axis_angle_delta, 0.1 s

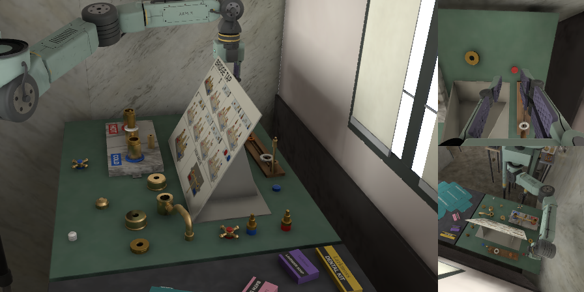R 810 287 895, -1 -1 -100, 100 1 -1, 32. Base. Camera 427 -1116 1456, 22 86 -46, 97 -24 2

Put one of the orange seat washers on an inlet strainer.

position: 3.2 -3.7 -2.2; rotation: 0.73 -0.68 0.01 0.8
base: 0.0 0.0 0.0
